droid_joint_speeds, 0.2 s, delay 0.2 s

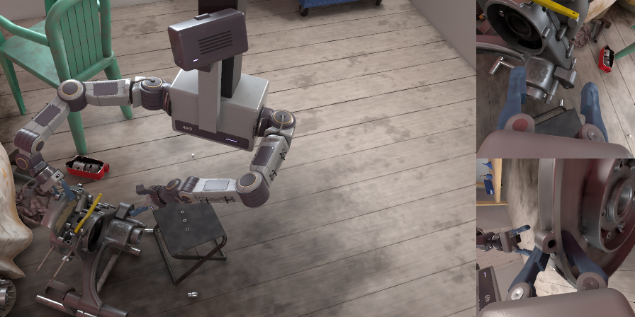R joints 97 72 71 67 61 -59 88, 406 -379 488, 23 78 -58, 27 -63 -73, 8. L joints 92 1 65 98 12 15 -81, 328 -178 448, 15 -79 -59, -98 -19 0, 72. Torso joints 14. Base. Camera 1021 312 1759, -60 -13 -79, -29 95 6

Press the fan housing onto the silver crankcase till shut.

[0.00, 0.00, 0.00, 0.00, 0.00, 0.00, 0.00, 1.00, -0.01, 0.00, 0.02, 0.00, 0.01, 0.00, -0.01, 0.00, 0.000, 0.000, 0.000, 0.00]
